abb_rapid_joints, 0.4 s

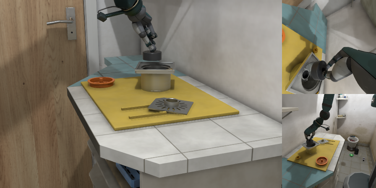R joints -32 67 98 -30 -37, 569 305 992, 37 -19 -91, 50 87 2, 2, tips 15 35 124, 16 58 125, 6 45 64. Torso joints 936. Base. Camera 276 -839 1186, 21 94 -28, 98 -22 -1
MoveAbsJ [-31.7,66.9,98.1,-29.6,-36.7], vmax, fine, tool0;
g_MoveTo 1.8;
Set_thumb [15.1,34.5,124.1];
Set_index [16.1,57.6,125.2];
Set_middle [6.5,45.0,63.6];
Set_torso [935.5];
Set_base [0.0,0.0,0.0];

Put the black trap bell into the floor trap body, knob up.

MoveAbsJ [-30.5,68.2,96.9,-29.7,-36.9], vmax, fine, tool0;
g_MoveTo 0.0;
Set_thumb [16.6,46.0,120.5];
Set_index [17.8,46.9,121.3];
Set_middle [6.4,45.0,63.4];
